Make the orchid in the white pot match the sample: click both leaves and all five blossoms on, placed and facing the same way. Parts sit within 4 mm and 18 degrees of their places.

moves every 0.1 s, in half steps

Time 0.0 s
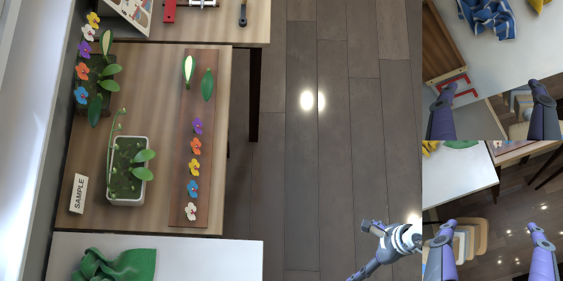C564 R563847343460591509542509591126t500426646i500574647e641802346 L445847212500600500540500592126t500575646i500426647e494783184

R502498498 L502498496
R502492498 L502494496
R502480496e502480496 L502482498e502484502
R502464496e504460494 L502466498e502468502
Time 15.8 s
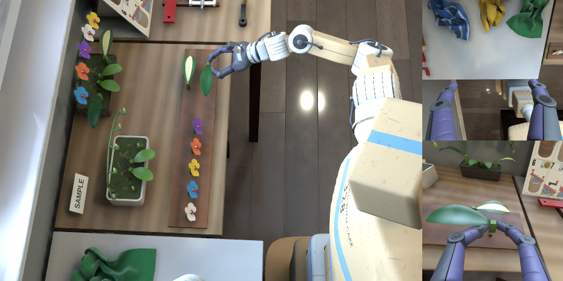C564 R475897503416553511507490599008t500488646i500513647e587857476 L463819286500600500503500600126t500575646i500426647e519757280

R497438482
R490430463
R480446437
R469470412
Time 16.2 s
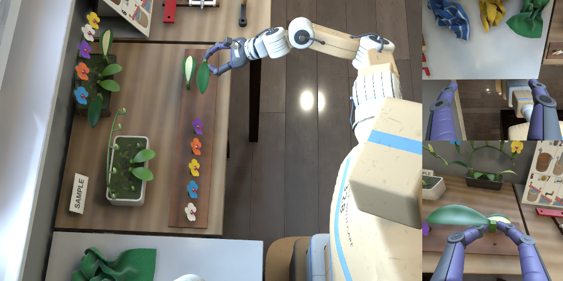C564 R473885496416553511507490599008t500488646i500513647e587854478 L463819286500600500503500600126t500575646i500426647e519757279

R466486396
R466494394
R464496394500498502500
R464498392e458540461
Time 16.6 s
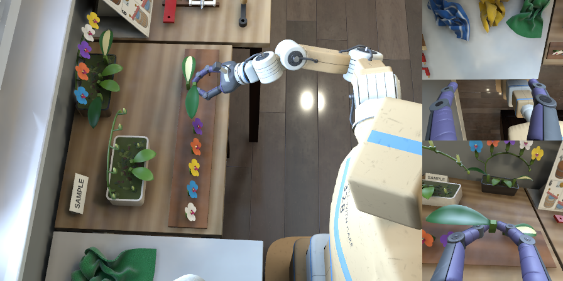C564 R465884475416553511507490599008t500488646i500513647e580861472 L463819286500600500503500600126t500575646i500426647e519757280

R464498392500500502500e455542455
R466496394500500502500e455542447
R464498392e453542439
R464498394498500502500e453534439
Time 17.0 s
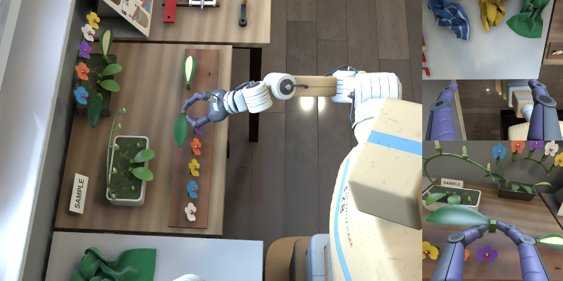C564 R458884453415552511507490599008t500488646i500513647e571870462 L463819286499600500503500600126t500575646i500426647e519756280

R464498394498500504500e449526445
R466496394e441516452
R468498396e428506458
R466498394e416496455
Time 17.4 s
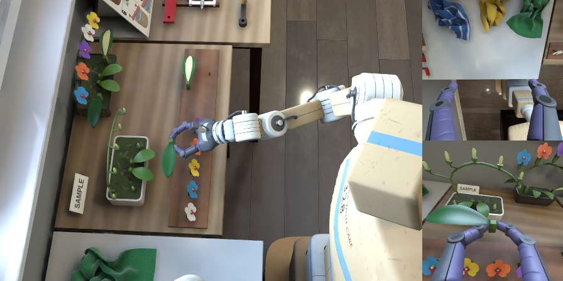C564 R450885431415551510507491599009t500488646i500513647e559874452 L463819286500600500503500600126t500575646i500426647e519757280

R466498394
R464498396
R453502409500500502500
R440504428500502502500
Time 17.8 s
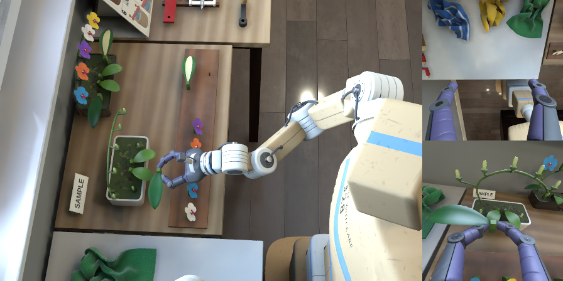C564 R441885410414550511507491599009t500488646i500513647e543872439 L463819286499600500503500600126t500575646i500426647e519756280

R430508458
R427508480
R438508496e468484470
R458508502e475486484
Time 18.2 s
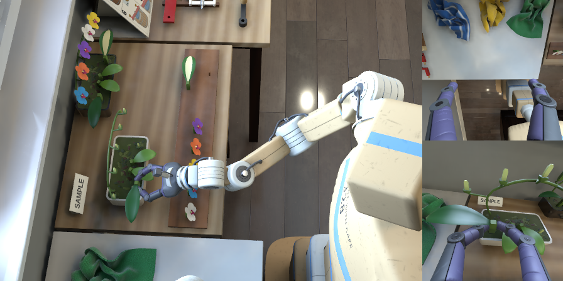C564 R426887404414550512508490599009t500488646i500513647e534869428 L463819286500600500503500600126t500575646i500426647e519756280

R478504505
hold
hold
hold
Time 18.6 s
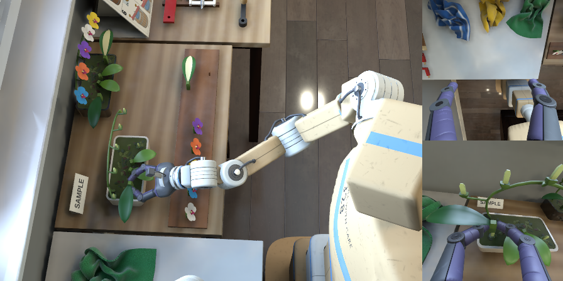C564 R423888404414550511508491599009t500488646i500513647e532868427 L463819286500600500503500600126t500575646i500426647e519756280

hold
hold
R504498504
hold
hold
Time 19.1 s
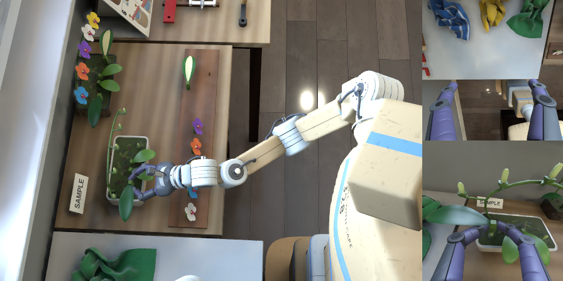C564 R423888405414550511508491599009t500488646i500513647e533868427 L463819286500600500503500600126t500575646i500426647e519756280

hold
R500504502498500500500
R500512504
R502516504
R502514500
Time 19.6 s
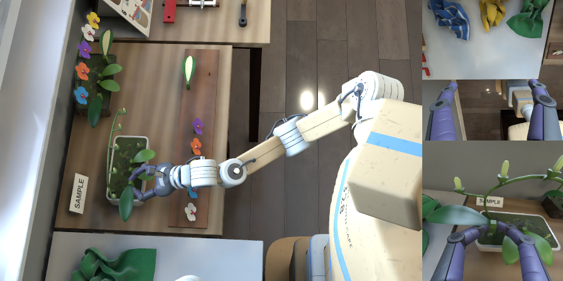C564 R423891405414550511508492599009t500488646i500513647e533869427 L463819286500600500503500600126t500575646i500426647e519756280

R502514500
R502514500
R502512500
R502510500
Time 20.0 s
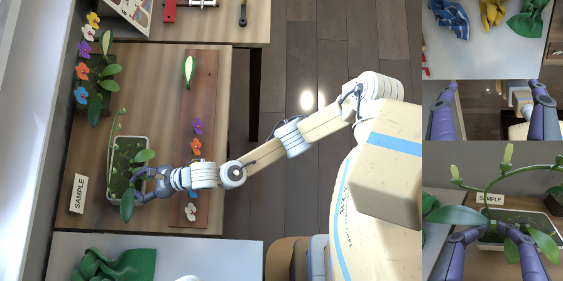C564 R423894405414550511508492599009t500488646i500513647e534869426 L463819286500600500503500600126t500575646i500426647e519756280

hold
hold
R502496500t500509496i500487495
R504494500t500503499i500495499
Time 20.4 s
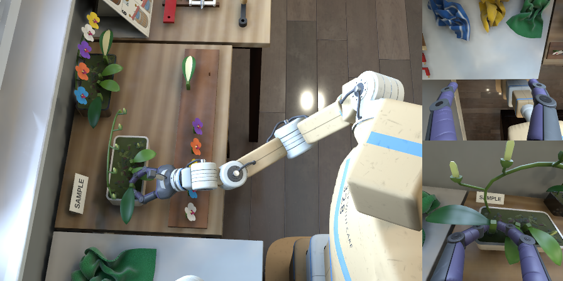C564 R423895405414550511508492599009t500488646i500513647e534869426 L463819286500600500503500600126t500575646i500426647e519757280

R506492500504500498500t500499500i500501500
R512490499510498497500t500497500i500503500
R522484499512498497500t500496499i500504499
R534476500510498497500
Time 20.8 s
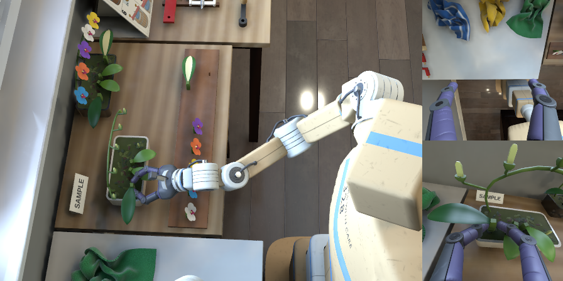C564 R425893405415551513507486599014t500485646i500516647e534869427 L463819286500600500503500600126t500575646i500426647e519756280

R548466507506500496500t500498500i500502500
R557460519e516502543
R557472551496500500500e539512558
R551488583490500501500e567522560
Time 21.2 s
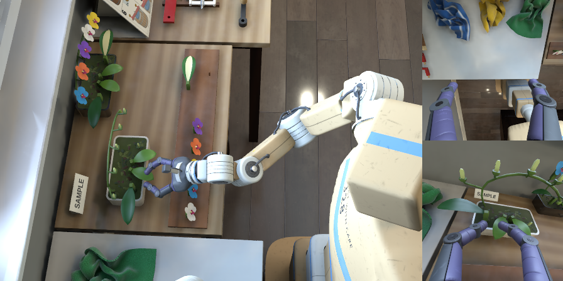C564 R435887410416552513506485599019t500483646i500518647e539870436 L463819286500600500503500600126t500575646i500426647e519756280

R548498601488500501500e583528551
R548498603488500501500i500499499e586524535
R546498601490500501500e581520521
R546498601490500501500e569514512
